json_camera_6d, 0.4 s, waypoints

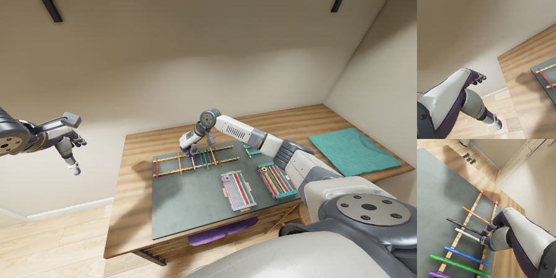R -89 76 721, 1 69 72, -98 14 -12, 0, tips 15 37 125, 17 54 126, 6 44 72, -10 41 64, -21 40 58. L -391 51 456, 0 70 71, 42 65 -64, 96, tips 15 12 123, 21 -106 124, 4 -106 125, -13 -107 122, -28 -104 102. Base. Camera 1429, 0 -70 -71
{"right": {"position": [-0.089, 0.076, 0.721], "rotation": [0.182, 0.707, -0.684, -0.983, 0.136, -0.121], "gripper": 0.000, "thumb": [0.015, 0.037, 0.125], "index": [0.017, 0.054, 0.126], "middle": [0.006, 0.044, 0.072], "ring": [-0.010, 0.041, 0.064], "little": [-0.021, 0.040, 0.058]}, "left": {"position": [-0.391, 0.051, 0.456], "rotation": [0.906, -0.302, 0.296, 0.423, 0.646, -0.636], "gripper": 0.096, "thumb": [0.015, 0.012, 0.123], "index": [0.021, -0.106, 0.124], "middle": [0.004, -0.106, 0.125], "ring": [-0.013, -0.107, 0.122], "little": [-0.028, -0.104, 0.102]}, "base": [0.000, 0.000, 0.000]}

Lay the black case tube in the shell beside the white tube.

{"right": {"position": [0.043, 0.130, 0.657], "rotation": [0.161, 0.757, -0.633, -0.986, 0.158, -0.062], "gripper": 0.000, "thumb": [0.015, 0.041, 0.124], "index": [0.017, 0.050, 0.125], "middle": [0.006, 0.044, 0.072], "ring": [-0.010, 0.040, 0.064], "little": [-0.021, 0.040, 0.057]}, "left": {"position": [-0.390, 0.051, 0.455], "rotation": [0.906, -0.301, 0.297, 0.423, 0.646, -0.635], "gripper": 0.096, "thumb": [0.015, 0.012, 0.123], "index": [0.021, -0.106, 0.124], "middle": [0.004, -0.106, 0.125], "ring": [-0.013, -0.107, 0.122], "little": [-0.028, -0.104, 0.102]}, "base": [0.000, 0.000, 0.000]}
